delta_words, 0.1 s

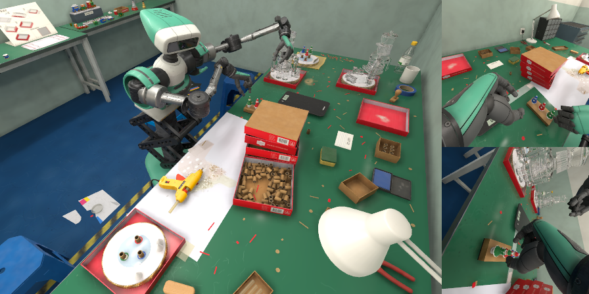R 136 699 1175, 37 83 -43, 77 -1 64, 20, tips 15 22 124, 16 71 125, 6 43 74, -10 40 66, -21 39 60. L 311 549 1266, -53 74 -41, -61 1 79, 16, tips 15 -25 124, 15 -68 126, 7 -43 74, -10 -40 66, -21 -39 60. Base. Camera 809, -1 70 72, 100 2 0

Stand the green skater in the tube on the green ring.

R right 6 down 13 near 8 tipleft 1 close 1t500500500i500500500m500500500r500500500l500500500 L right 0 open 1t500500500i499501500m500500500r500500500l500500500 B500500500
